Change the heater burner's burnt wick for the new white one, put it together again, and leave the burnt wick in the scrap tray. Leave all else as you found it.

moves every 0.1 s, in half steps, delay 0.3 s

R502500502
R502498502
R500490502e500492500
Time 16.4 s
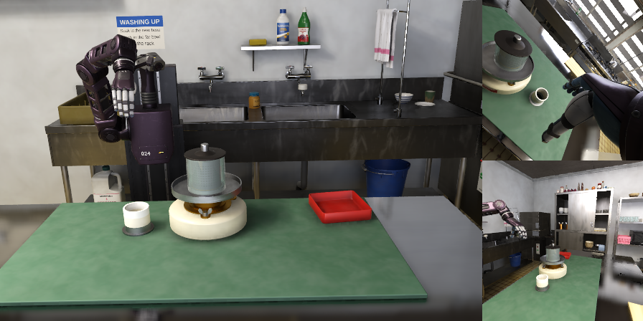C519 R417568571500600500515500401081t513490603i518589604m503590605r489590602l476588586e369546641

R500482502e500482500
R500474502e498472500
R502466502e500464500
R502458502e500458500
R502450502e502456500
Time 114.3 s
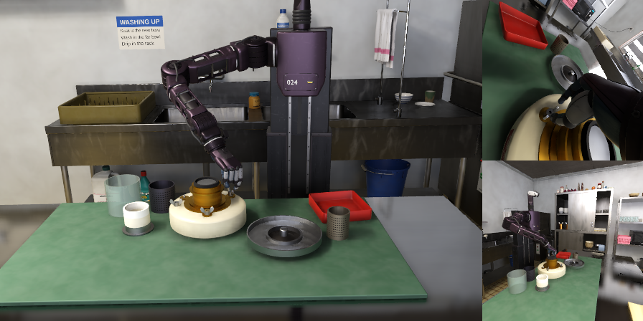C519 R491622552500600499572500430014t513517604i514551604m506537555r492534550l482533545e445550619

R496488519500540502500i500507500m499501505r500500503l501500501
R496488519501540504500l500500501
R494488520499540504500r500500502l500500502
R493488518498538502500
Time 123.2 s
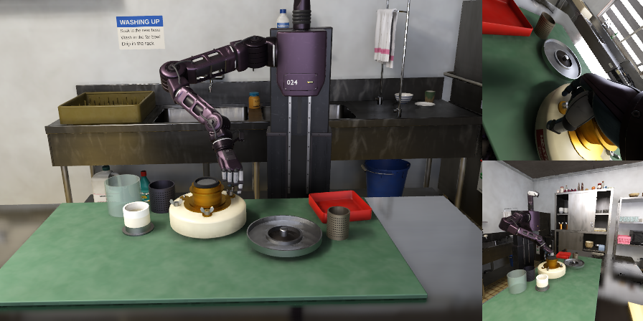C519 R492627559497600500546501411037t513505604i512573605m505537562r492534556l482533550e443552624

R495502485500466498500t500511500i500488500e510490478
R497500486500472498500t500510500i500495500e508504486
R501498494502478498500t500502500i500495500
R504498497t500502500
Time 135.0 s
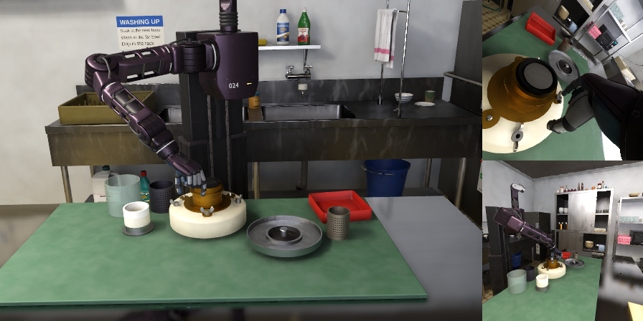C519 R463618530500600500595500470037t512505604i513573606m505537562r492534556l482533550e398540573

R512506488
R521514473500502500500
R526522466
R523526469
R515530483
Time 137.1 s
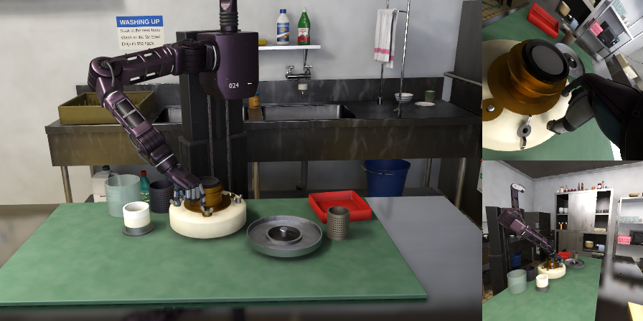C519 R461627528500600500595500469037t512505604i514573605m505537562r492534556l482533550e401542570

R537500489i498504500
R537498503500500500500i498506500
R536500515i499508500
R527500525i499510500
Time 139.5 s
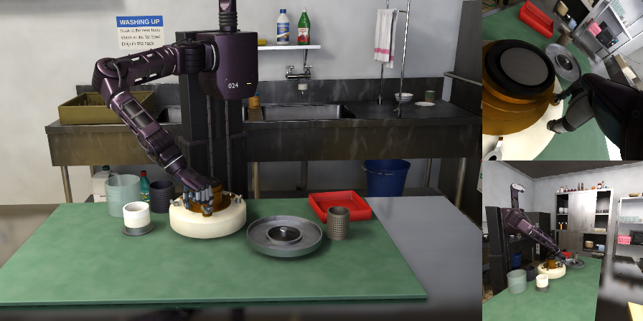C519 R469626524500600500595500468033t512505604i511566605m505537562r492534556l482533550e407542564

R466500515i502498500
R466498503i502494501
R469498490i502491501
R479500478i501490501
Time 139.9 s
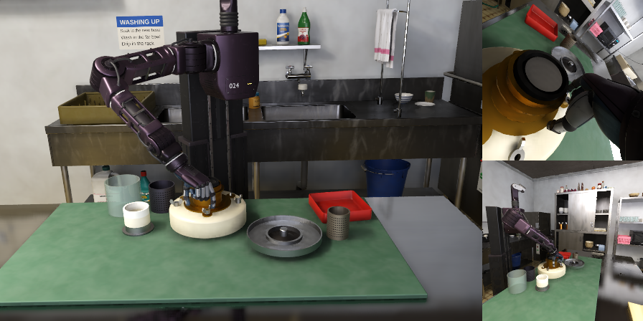C519 R467626530500600500595500469042t512505604i511582605m505537562r492534556l482533550e403542567

R490500469i500489501
R506498468i499492500
R519498470i499495500
R530498478i498498500
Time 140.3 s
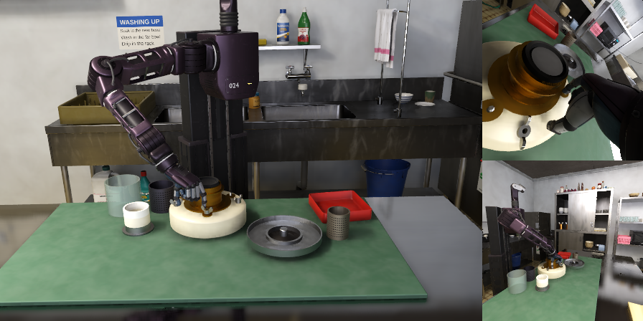C519 R461626528500600500595500469040t512505604i515578605m505537562r492534556l482533550e401542570

R537498489i498501500
R537500503i497505500
R536500515i497508500
R526500528i498511500
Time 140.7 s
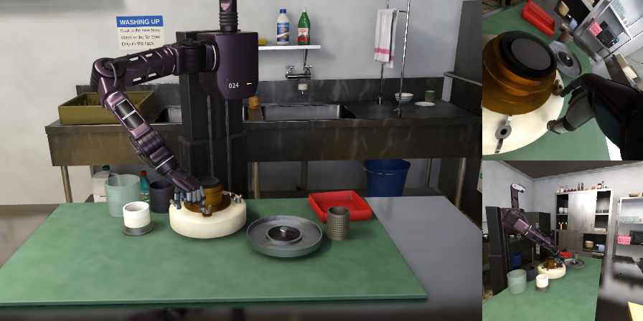C519 R463626523500600500595500469034t512505604i515566605m505537562r492534556l482533550e405543566

R515500536i500514500
R501504538i500513499
R492504534i501511499
R497502515i501502500
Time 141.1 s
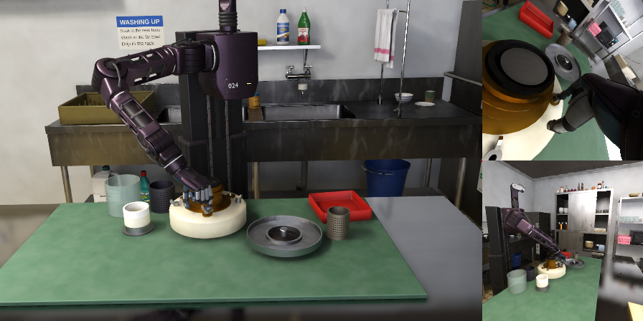C519 R469626524500600500595500468033t512505604i511565605m505537562r492534556l482533550e406542565

R506502497i501497501
R516502487500498500500i501495501
R518502486t500506500i500493500
R520502486t500512500i500488500
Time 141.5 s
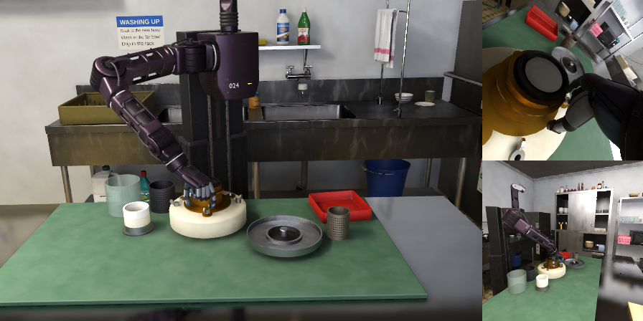C519 R468626530500600500595500469040t512505604i512578604m505537562r492534556l482533550e404542567

R518502486i500488500
R516502487500498500500t500510500i500489500
R516502489t501501500i501497500r500500499
R511502494t501506499i501492499m500500498r500500498l501501498
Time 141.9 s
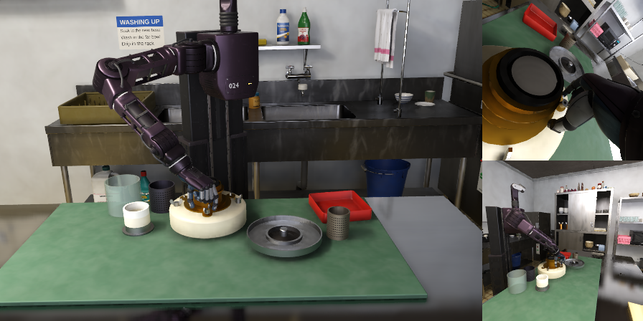C519 R471627526500600500595500470031t512510604i512570605m505537562r492534556l482533550e407543564

Rt500499500i500499500m500500501r500501500l501500500
Rt500503499i500495499m500499500r500501500l500500499
Rt499501500i499501500m500500501r500500501l500500501
Rt500503500i500497500
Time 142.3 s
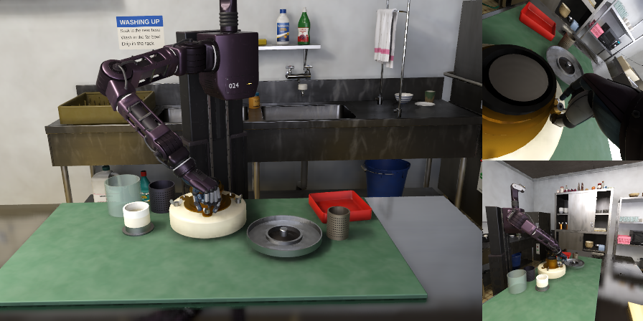C519 R474628524500600500596500471018t513518604i513560605m505537562r492534555l482533550e410544562

Rt500507499i501493499m500500498r500500498l500500499
Rt500503501i500497501m500500501r500499500l500500501
Rt500503501i500497501m500500501r500500501l500500501
Rt500502501i500498501r500500501l500500501
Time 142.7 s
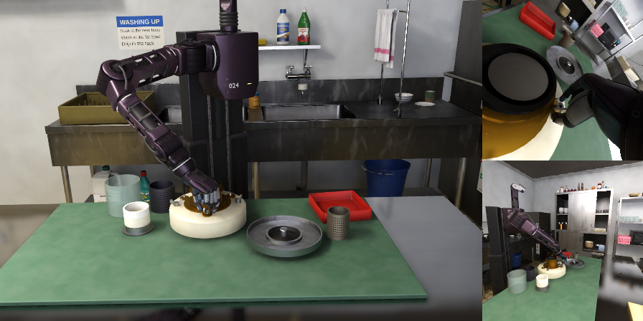C519 R474628524500600500596500470013t513521604i513557605m506537562r492534556l482533550e410544562

Rt500504500i501494500
Rt500505500i501493500
Ri500498500
Rt500505499i500494498m500500499
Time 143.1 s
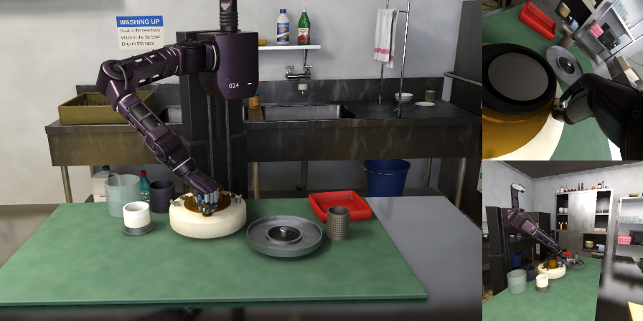C519 R474628524500600500596500470007t513525605i513552606m506536563r492534556l482533551e410544562

Rt500510497i501490496m500500497r500500498l501500498
Rt501511496i502487495
Rt501513496i502486495m500500497r500500497
Rm500500497l501500498
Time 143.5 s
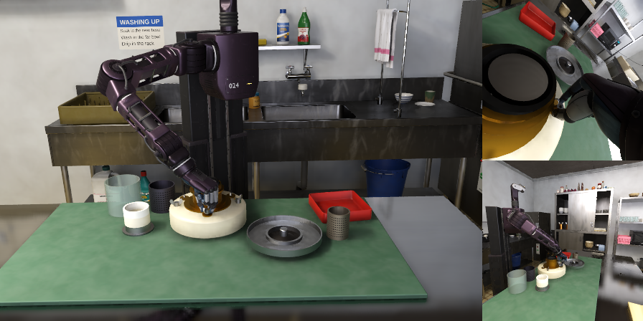C519 R474628524500600500596500470005t513527605i513551606m506537562r492534555l482533550e410544562

Rt501511497i502488496r500500498
Rt500507498i501492498m500500497r500500498l500500498
Rt500506498r500500498l500500498
hold
Rr500501499l500501499
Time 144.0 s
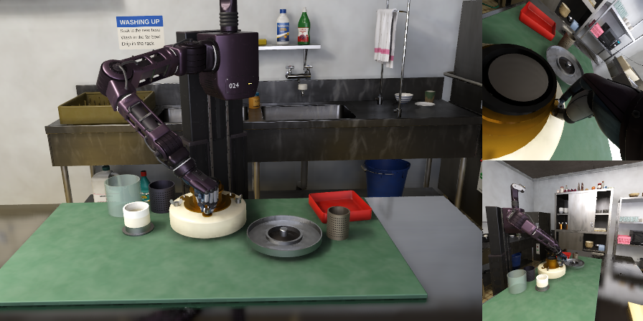C519 R474628524500600500596500470003t513528605i513550606m506537558r492534552l483533547e410544562

R500494502
R500486502
R498480500
R494476501t500508498i502490497r499501499l500500499
R485480505t500506499i501494498
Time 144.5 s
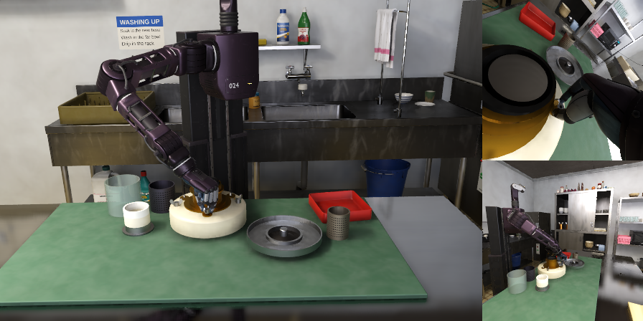C519 R474627524500600500596500471004t513527604i513550606m506537556r492534550l482534545e410544562

R469490506
R458498504t500503499i500498499
R454502505t500501501i500500501m500500507r500499506l500499505
R462508503t500501501
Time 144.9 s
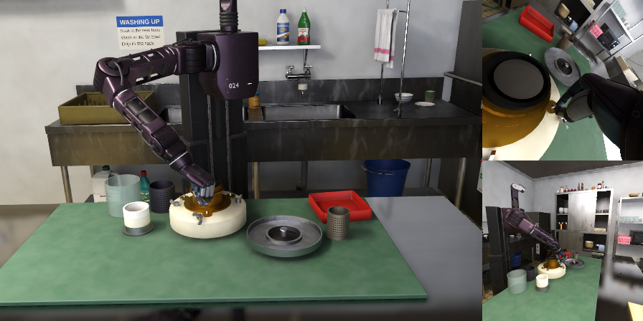C519 R471623524500600500596500470000t513532603i514543604m506537556r491535549l482534545e408542564

R472516503t500502501i500499501
R484522503t500504500i500498500
R494526503t500504499i500496499m499500500
R502518502t501509497i502490497m500500498r500500499l501500499
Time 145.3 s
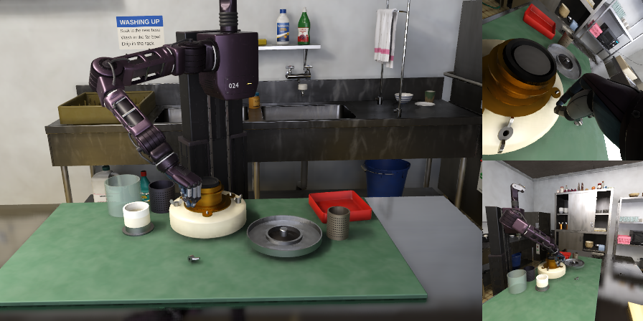C519 R462625524500600500596500470000t513533604i514544605m506536562r491534554l482533549e403542568

Rt501506498i501494498m500500497r500500498l501500498
hold
Rm500500498r500500498
R502484502t500501500i500499500
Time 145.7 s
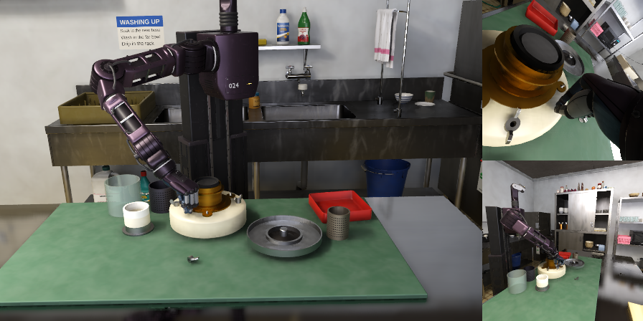C519 R461629524500600500596500470000t512534604i514543605m505537562r491534555l482533549e403544568

R502462498500502500500t500487501i499514502m500500501r500500501l500500501
R505452485496510503500t500475500i499525501m500500503
R508454468493522505500t500474499i499527499r500500502
R511478453493530505500t500482499i499518498r500500502l500500502
R513504442491534506500
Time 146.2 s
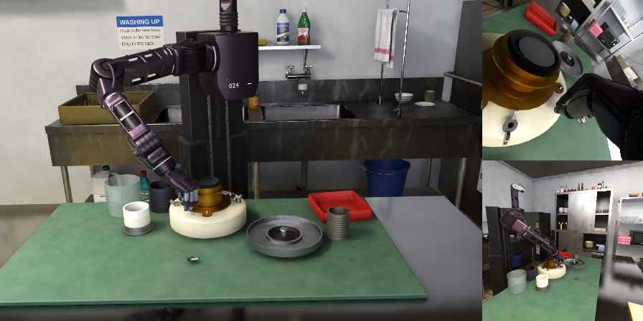C519 R461625524500600500595500470000t512532605i514545606m505537559r491534553l482533548e402543569

R513522440489534508500
R513526440489534508500
R515526442489536508500
R515526442489536506500
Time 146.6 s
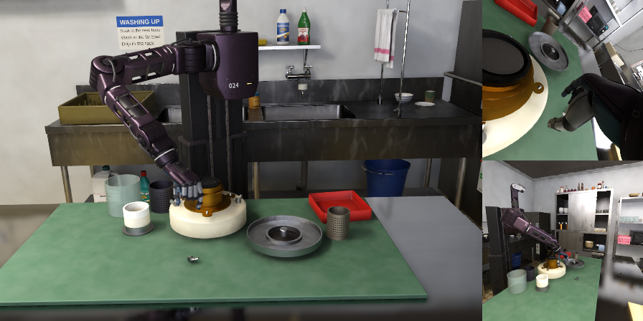C519 R462621515496600496588502452034t512508604i512571605m505537562r491534555l482533550e404541567

R513526442487536507500
R511528443489534508500
R509530453491528508500
R506534470493518505500
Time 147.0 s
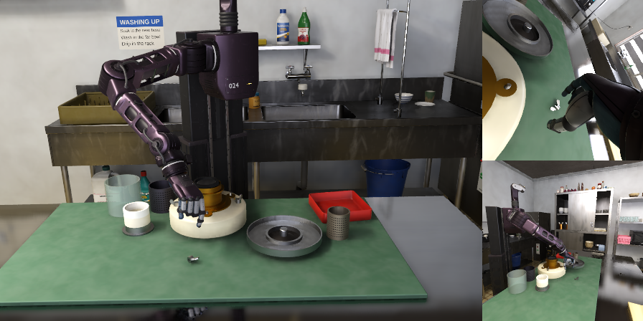C519 R465626502489599491573502432035t512506604i512572605m505537562r491534556l482533550e413544560

R504526487496510503500
R502512498498504500500
hold
hold
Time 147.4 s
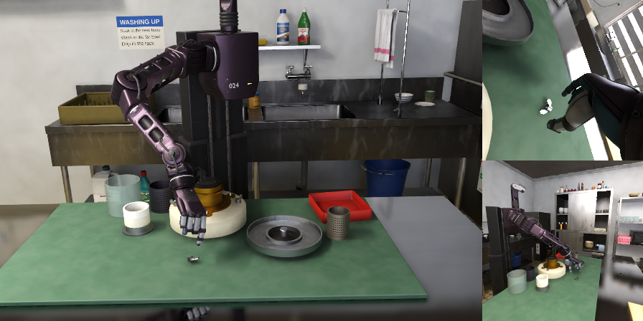C519 R466633492482598488558501419035t512506604i512572605m505537562r491534556l482533550e422551555

hold
R502502502496492501500t500503500i500497500
R502506502493484503500t500504500
R504510501491476504500t501509500i501492500m500500498r500500498l501500498
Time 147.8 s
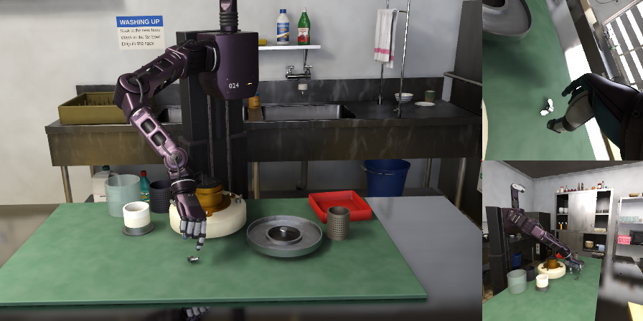C519 R466634491482597487557500418035t512506604i512572605m505537562r491534556l482533550e423552555

R504514499489470504500t500502500i500498500m499500500r500499500l501500500
R504516499487468507500t500506500i500494500m500500499r500500499l500500499
R504516499487470507500t500499500i500501500m500500501r500500501l500500501
R506514499489476504500
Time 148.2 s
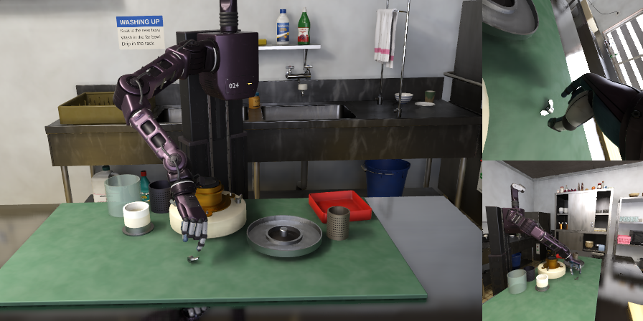C519 R467635491482597481565498424030t513510604i512568605m505537562r491534555l482533550e423553556

R504516501492484502500t500498500i500502500
R500520502496492501500
R500522502
R500514502
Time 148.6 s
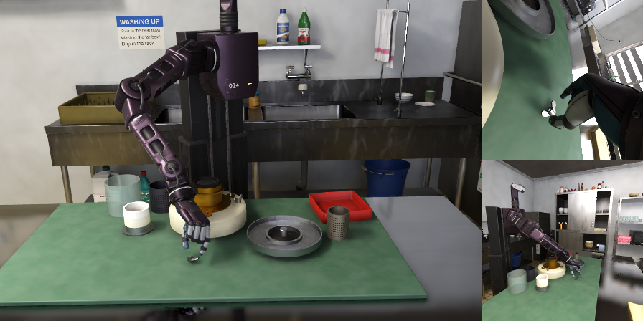C519 R468639490483594470580495440026t513513605i513566605m505537562r491534555l482533550e423556556

hold
hold
hold
hold
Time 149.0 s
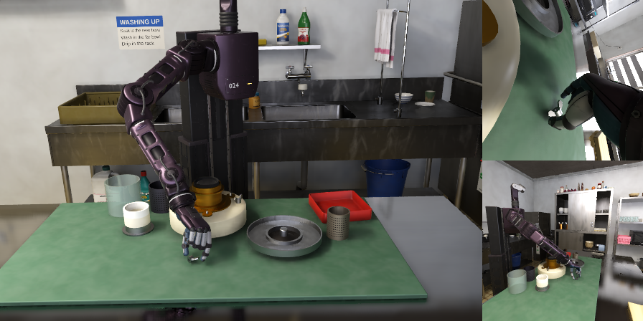C519 R468643490484593467582494443027t513512605i513567605m505537562r491534556l482533550e425559556

hold
R498498502
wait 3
Rt500505500i500495500
hold
Rt500505500i500495500
Rt500505500i500495500
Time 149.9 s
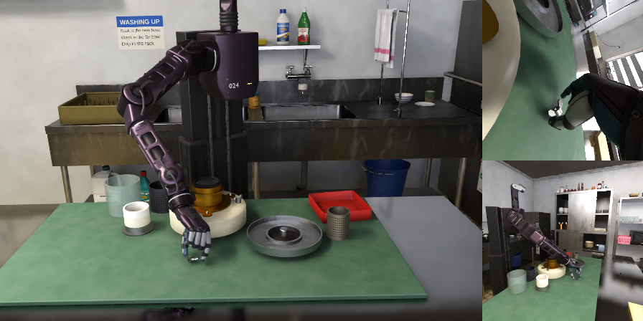C519 R467643490484593467582494443027t513512605i513567605m505537562r491534556l482533550e424559557

Rt500504500i500495500
Rt500504500i500495500
Rt500504500i500495500
Rt500505500i500495500
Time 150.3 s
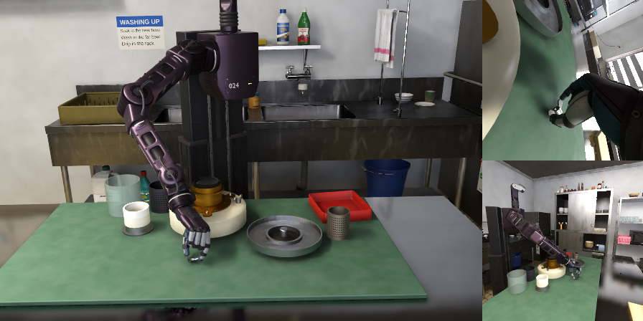C519 R467643490484593467582494442019t513517605i513561605m505537562r491534556l482533550e424559557

Rt500505500i500499500
Rt500505500
Rt500504499i501494499
Rt500507498i501489498m500500498r500500498l500500498
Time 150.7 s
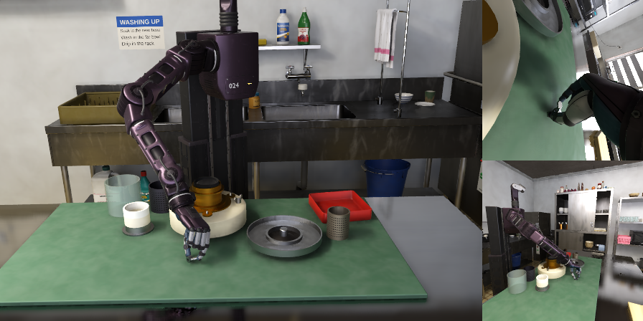C519 R467643490484593467582494443013t513522605i513556606m505537562r491534556l482533550e424559557

R502500502m500500497
Rt501508498i501490497r500500497l501500498
Rm500500497l501500498
Rr500500498
Rm500500497r500500498l500500498
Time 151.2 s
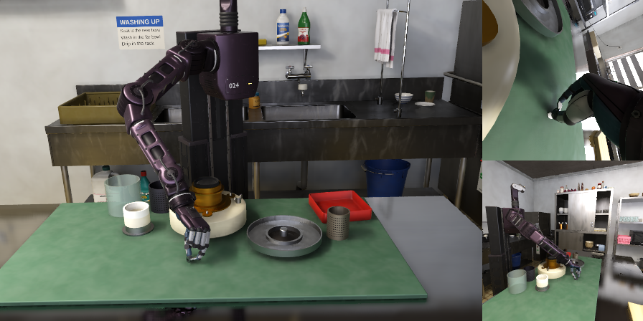C519 R468643490484593467582494443009t513524604i513554606m505537560r492534554l482533549e424559557

Ri501493498
hold
Rr500501499l500501499
Rt500501499i500498499m500500501r500501500l500501500
R498500502t500493500i500507500m500500502r500500502l500500501
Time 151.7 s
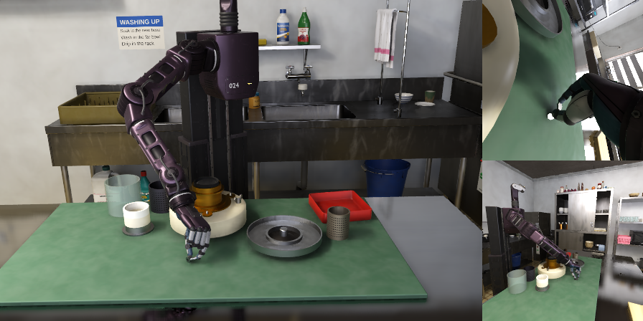C519 R468642490484593467582494442007t513525604i513553605m505537556r492534551l482533546e424559557

Rt500488500i500512500m500498504r500500502l501498503
Rt500487501i500513501m500498504
Rt500492500i500508500m500499503r500500502
Ri500503500m500501503l500500501
Rt500499500r500500502
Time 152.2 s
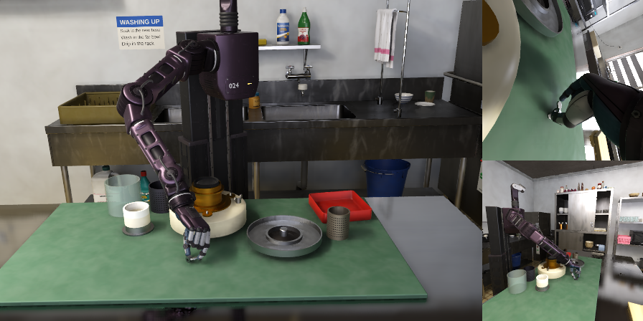C519 R467643490484593467582494442018t513518604i513561605m506536559r492534552l482532548e424559557

Rr500500502
Rl500501501
R498500502499496496500
R496500503499492494500
R494500501498488492500
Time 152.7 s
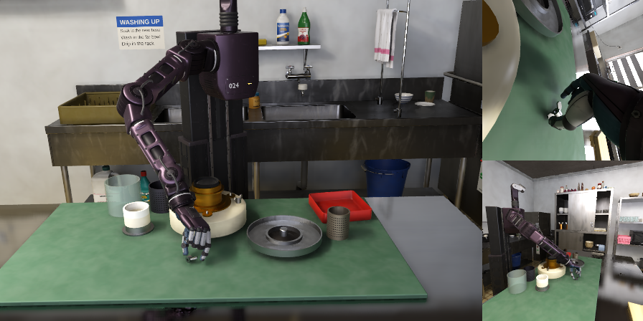C519 R467643490484593467582494442027t513512604i513566605m505536563r492534555l482532549e424559557

R496502501500486490500
R496502501500488490500
R496500503498490492500
hold
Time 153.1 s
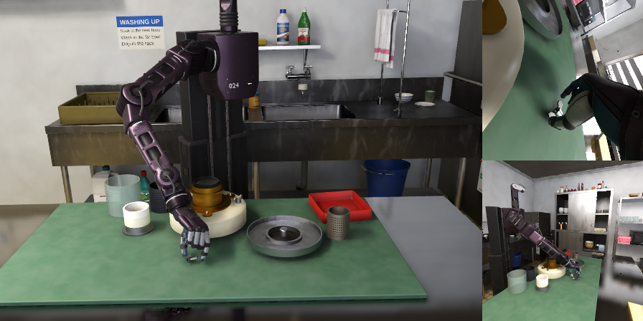C519 R467643490489593466584491447027t513512604i513566605m505536563r492534556l482533550e424559557

R498498502500498498500
hold
hold
hold
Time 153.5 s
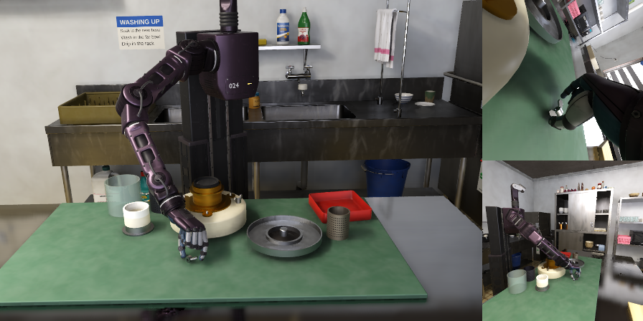C519 R466643490496594465587486453026t513512604i513566605m505536563r492534556l482533550e423560557

hold
R502500502
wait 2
Rt500505500i500495500
hold
Ri500495500
Rt500504500i500495500
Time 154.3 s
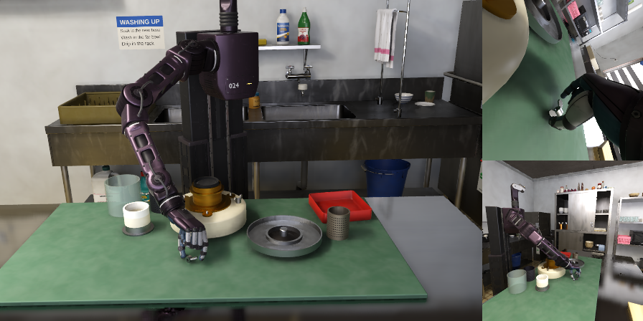C519 R466643490497594466587486453027t512512604i513566605m505536563r492534556l482533550e424560557

Rt500504500i500495500
Rt501500500i500499500
Rt501504499i501496499m500500499r500500499
Rt501506499i501495499m500500497r500500497l500500498
Rt501507499i501494499
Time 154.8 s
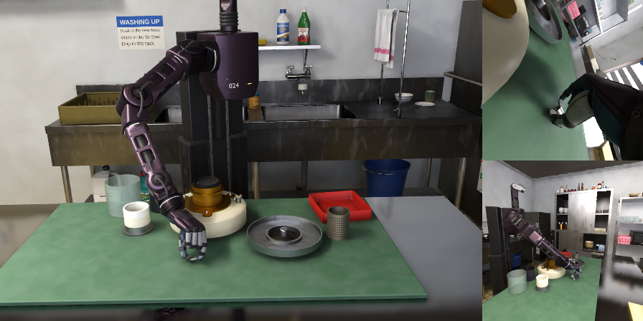C519 R466643490497594466587486453019t512517605i513560606m506536563r492534556l482533550e424560557

Ri500494499m500500497l501500498
Ri500494499m500500497r500500498l501500498
Rt500504500r500500498
Rm500500498r500500498l500500498
